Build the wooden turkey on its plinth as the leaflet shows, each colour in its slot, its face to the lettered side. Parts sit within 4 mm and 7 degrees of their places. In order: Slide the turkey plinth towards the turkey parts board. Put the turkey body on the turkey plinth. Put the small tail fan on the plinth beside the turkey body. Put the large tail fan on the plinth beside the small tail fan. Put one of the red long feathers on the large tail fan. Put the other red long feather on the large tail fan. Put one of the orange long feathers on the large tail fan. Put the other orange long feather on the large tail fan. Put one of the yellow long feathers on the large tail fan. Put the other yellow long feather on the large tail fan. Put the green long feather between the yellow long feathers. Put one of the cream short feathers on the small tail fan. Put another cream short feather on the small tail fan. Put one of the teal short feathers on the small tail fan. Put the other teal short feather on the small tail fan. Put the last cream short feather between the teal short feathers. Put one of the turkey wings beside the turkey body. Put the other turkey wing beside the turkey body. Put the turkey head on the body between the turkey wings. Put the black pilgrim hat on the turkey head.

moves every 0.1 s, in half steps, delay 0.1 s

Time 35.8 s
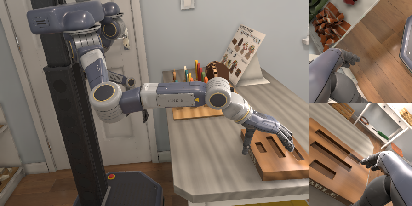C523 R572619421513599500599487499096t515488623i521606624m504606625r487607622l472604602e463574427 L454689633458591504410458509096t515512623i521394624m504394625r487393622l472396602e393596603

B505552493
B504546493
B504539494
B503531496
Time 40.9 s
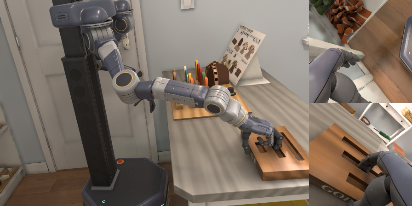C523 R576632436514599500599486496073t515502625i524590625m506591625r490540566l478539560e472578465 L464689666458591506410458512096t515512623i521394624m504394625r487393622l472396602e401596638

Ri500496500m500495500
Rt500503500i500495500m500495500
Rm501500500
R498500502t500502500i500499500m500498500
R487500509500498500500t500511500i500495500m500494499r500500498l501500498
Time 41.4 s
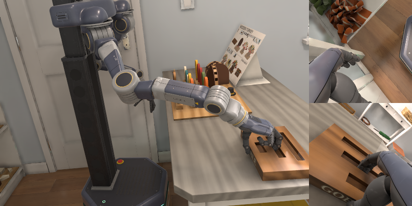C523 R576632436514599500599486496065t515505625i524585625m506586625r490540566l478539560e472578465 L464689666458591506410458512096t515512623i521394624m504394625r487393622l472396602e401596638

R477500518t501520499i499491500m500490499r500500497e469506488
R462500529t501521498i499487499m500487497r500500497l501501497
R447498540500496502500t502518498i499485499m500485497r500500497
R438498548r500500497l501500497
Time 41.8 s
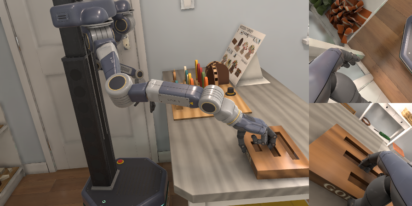C523 R571632440514599499599486497062t515510625i523588625m505588625r490540563l479540557e466580462 L464689665458591506410458512096t515512623i521394624m504394625r487393622l472396602e401596638

R438498552500496500500r500500497l500500498
R438498552502494500500m501487498r500500497l500500498
R438498552502494500500t500518498r500500497l500500498e435520505
R438498552e437518507
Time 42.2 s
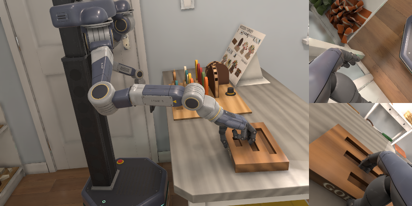C523 R559632449514599499599486499062t516509625i523587625m505586625r491540559l479540554e451585462 L464689665458591506410458512096t515512623i521394624m504394625r487393622l472396602e401596638

R438498554500494500500r499501498l500501498
R438498552
R438498552502494502500
R438498554502494500500t499518499r500502499l500501499
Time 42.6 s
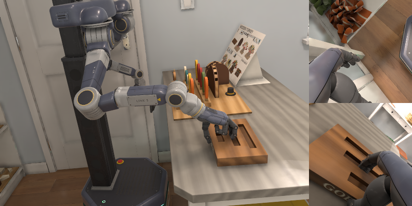C523 R546632459514599499599486502062t515509624i522587625m506586625r490541557l478541552e437590465 L464689665458591506410458512096t515512623i521394624m504394625r487393622l472396602e401596638

R438498552502494500500e442516524
R440498550
R445498546500494500500
R457498539
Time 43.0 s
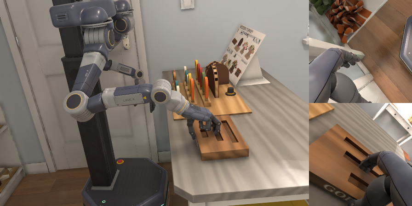C523 R534632468514599500599486504063t514509625i522586625m506586625r490542556l478542551e425594471 L464689666458591506410458512096t515512623i521394624m504394625r487393622l472396602e401596638

R470498528
R483498517t502519498i501487499r500501499
R491498511
hold
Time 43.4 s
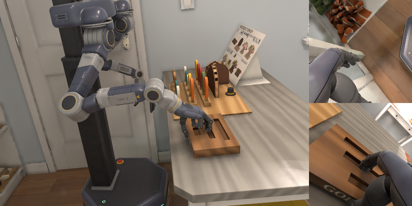C523 R529632472514599500599486505062t514508625i523586625m506586625r490543556l478542551e420596475 L464689666458591506410458512096t515512623i521394624m504394625r487393622l472396602e401596638

hold
Rt502515499i500491500m499491499
R498496504t501505500i500497500m500497500
R498494504t500499500i500501500m500501500
R498490504t500498500i500502500m500502500
R498482504t500497500i500503500m500503500
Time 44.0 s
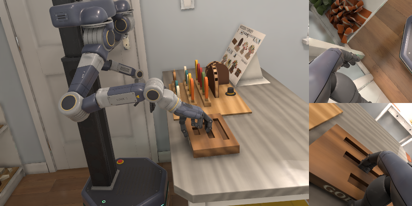C523 R529632473514599500599486506066t514507624i523587625m506587625r490543556l478542551e419596475 L464689666458591506410458512096t515512623i521394624m504394625r487393622l472396602e401596638

R498474502t500497500i500503500m500503500
R500464502r500499502l500499501
R500458500t501498500r500498504l501498503
R500472502r500497504l501497504
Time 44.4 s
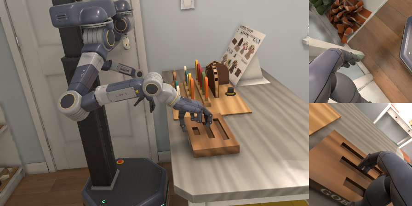C523 R528625473514599500599486506072t514504625i523590625m506590625r490542557l478541552e420594473 L464689666458591506410458512096t515512623i521394624m504394625r487393622l472396602e401596638

Rr500500505l501499505
R500498500r500500503
Rr500500502l500500502
R500498504t500503500i500495500m500496500r500499504l500500503
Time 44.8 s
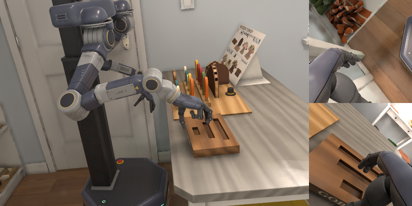C523 R528623473514599500599486506073t515503625i523591625m506590625r490541562l479539557e420593472 L464689666458591506410458512096t515512623i521394624m504394625r487393622l472396602e401596638

R505492518500496500500t500511500i500488500m500488500e507492492
R511484539498492500500t500511500i500488500m500488500e515490487
R517472563496486500500t500510500i500489500m500489500
R524462580494482502500t500508500i500495500m500495500
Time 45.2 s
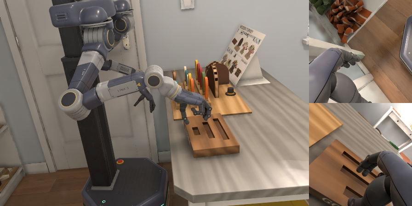C523 R530620479514599500598486510051t515513625i523579625m506579625r490540566l479539560e422592470 L464689666458591506410458512096t515512623i521394624m504394625r487393622l472396602e402596638

R528454590494478500500t500502500i500497500m500497500
R529452592494476500500t500503500
R527452592494474500500i500498500m500497500e580470470
R527454594494472500500t501508499i500495500m500495499r500500498l500500498e588464472
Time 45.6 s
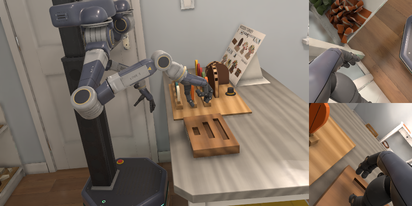C523 R537610498514599497595487528042t515518625i523575625m506575625r490540566l479539560e435589465 L464689666458591506410458512096t515512623i521394624m504394625r487393622l472396602e402596638

R529456596494472500500t500501500i501500500m501500500r499500500l501500500
R529460596494472500500i500502500m500502500r500500501
R529466596492470499500l500500501
R529470600492470499500m500501500e603460514
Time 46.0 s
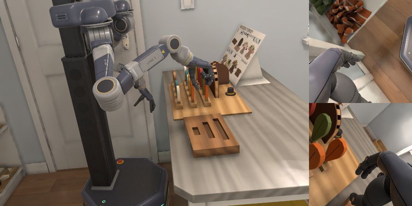C523 R543601519515599495587489548039t515520625i524574625m506574625r490540566l479539560e456581461 L464689666458591506410458512096t515512623i521394624m504394625r487393622l472396602e401596638

R529474600492470499500e603460523
R529476600494470500500e598464533
R529476600494468500500e593464543
R531478600492468499500e590464553
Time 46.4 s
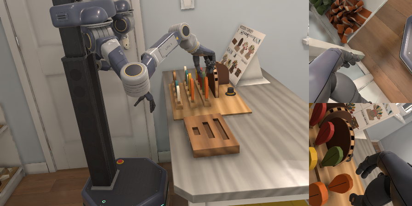C523 R551596542515599493573493568040t515519625i523575625m506574625r490540566l479539560e479573466 L464689666458591506410458512096t515512623i521394624m504394625r487393622l472396602e401596638

R531478600492470497500e584466560
R529480602494470498500e577466568
R529482600494468500500e569468573
R529484600494470500500e562472581
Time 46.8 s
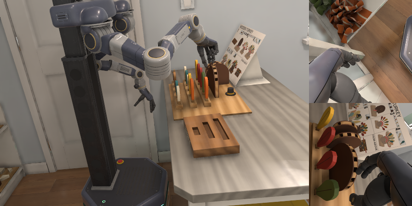C523 R558592564517598491555498584040t515519625i523575625m506574625r490540566l479539560e498564479 L464689666458591506410458512096t515512623i521394624m504394625r487393622l472396602e401596638

R529486600494470498500e556474588
R529492602492470497500e549476596
R529498600492472499500e541480601
R529506600494474500500e531482602
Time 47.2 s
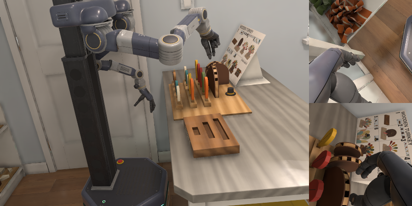C523 R565589587520597489534504594040t515519625i523575625m506574625r490540566l479539560e511558499 L464689666458591506410458512096t515512623i521394624m504394625r487393622l472396602e401596638

R529514598496474498500e522486606
R529524596494476498500e512490611
R528536590494478498500e502496612
R524544580496480498500e492502608
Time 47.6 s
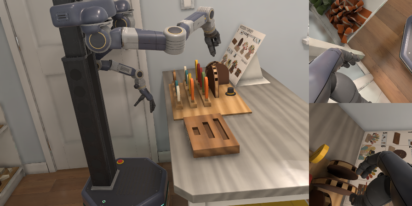C523 R572594609522597488515509598040t515519625i523575625m506574625r490540566l479539560e517554523 L464689666458591506410458512096t515512623i521394624m504394625r487393622l472396602e401596638

R518544557498486498500e488506585
R510536533498490500500e486506559
R505518510e492502529
R502504500e497498508
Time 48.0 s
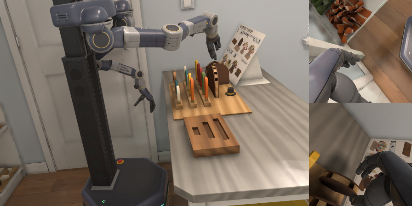C523 R576602620522597488505511599040t515519625i523575625m506574625r490540566l479539560e514555543 L464689666458591506410458512096t515512623i521394624m504394625r487393622l472396602e401596638

hold
hold
hold
hold
R496500496
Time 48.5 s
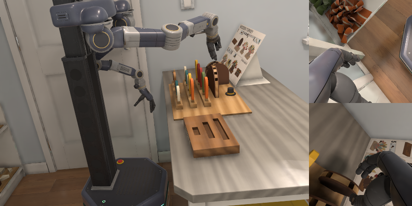C523 R576602620523597488505511599040t515519625i523575625m506574625r490540566l479539560e514554544 L464689666458591506410458512096t515512623i521394624m504394625r487393622l472396602e401596638

R496500494
hold
hold
hold
R498514500502500498500t500506500i500495500m500495500
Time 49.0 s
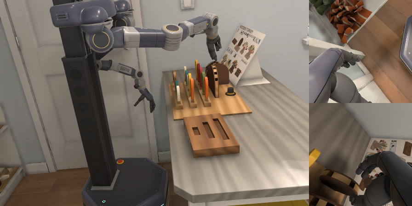C523 R576603620523597488505511599040t515519625i523575625m506574625r490540566l479539560e514555543 L464689666458591506410458512096t515512623i521394624m504394625r487393622l472396602e401596638

R498530500502498498500
R496540500t500506500i500495500m500495500
R496538500t500505500i500495500m500495500
R496528498t500505500i500495500m500495500
